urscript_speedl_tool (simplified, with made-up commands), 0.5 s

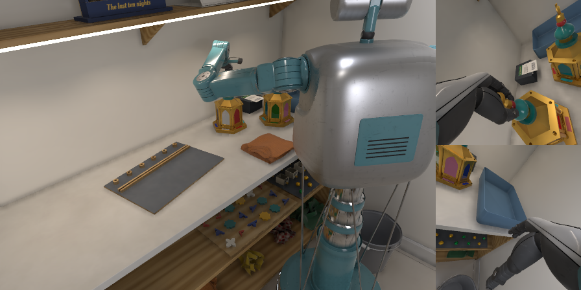R 662 591 1333, 0 100 0, -8 0 100, 96, tips 15 -12 123, 21 106 124, 4 106 125. L 22 499 1470, -3 100 1, -17 1 -99, 16, tips 15 -30 124, 21 -62 125, 4 -60 125. Base. Camera 733, -3 50 87, 100 6 0

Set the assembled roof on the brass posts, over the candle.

right: speedl(in_tool([0.000, 0.000, 0.000, 0.00, 0.00, 0.00]), a=5)
right: rq_move(0)
right: set_thumb([0.000, 0.000, 0.000])
right: set_index([0.000, 0.000, 0.000])
right: set_middle([0.000, 0.000, 0.000])
left: speedl(in_tool([0.000, 0.000, 0.000, 0.00, 0.00, 0.00]), a=5)
left: rq_move(149)
left: set_thumb([0.000, 0.023, 0.000])
left: set_index([0.000, -0.022, 0.000])
left: set_middle([0.000, -0.027, 0.000])
set_base([0.000, 0.000, 0.000])
